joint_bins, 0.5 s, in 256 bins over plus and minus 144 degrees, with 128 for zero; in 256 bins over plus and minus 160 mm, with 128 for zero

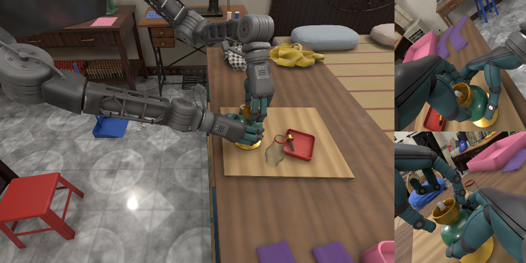R joints 62 -10 -102 43 152 12 0, 613 271 83, 5 89 -45, 100 -5 0, 75, tips 15 2 125, 21 91 125, 4 92 125, -12 87 122. L joints 29 31 -16 90 49 -75 -19, 612 273 133, -1 1 -100, -83 56 1, 50, tips 14 -14 124, 23 -79 125, 6 -79 125, -10 -42 58. Torso joints 372. Base. Camera 870 -175 541, -53 47 -70, 68 73 -2

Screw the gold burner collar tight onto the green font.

128 128 128 128 128 128 128 159 128 128 128 128 128 128 128 128 128 128 128 128 126 117 126 133 86 114 180 134 128 128 128 128 128 128 128 128 128 128 128 132 128 128 128 128
